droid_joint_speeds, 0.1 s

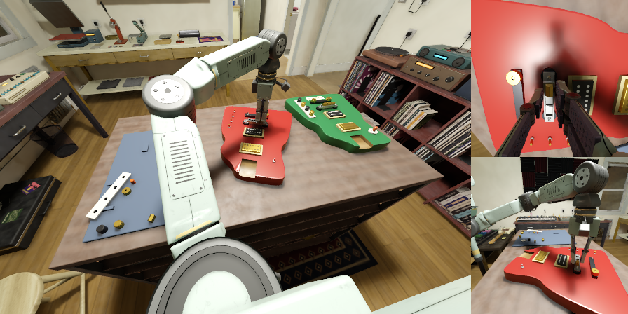R joints -13 111 90 73 69 96 54, 758 -260 95, 0 0 -100, -90 43 0, 19. Torso joints 618. Base. Head -14 48. Camera 233 -19 466, 65 -16 -74, -24 -97 0

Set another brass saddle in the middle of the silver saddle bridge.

[-0.27, 0.07, -0.10, 0.30, -0.14, -0.02, -0.41, 0.84, 0.000, 0.000, 0.000, 0.00, 0.00, 0.00]
